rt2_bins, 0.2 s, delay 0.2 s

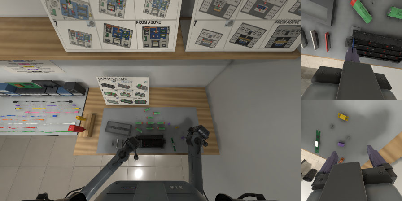R 259 -314 88, 0 0 -100, 71 -70 0, 94. L 189 113 60, 0 1 -100, 1 -100 -1, 2. Base. Head 0 69. Camera 216 0 948, 36 0 -93, 0 -100 0

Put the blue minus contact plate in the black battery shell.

0 128 128 128 128 128 128 0 128 128 128 128 128 128 254 128 128 128 128 128
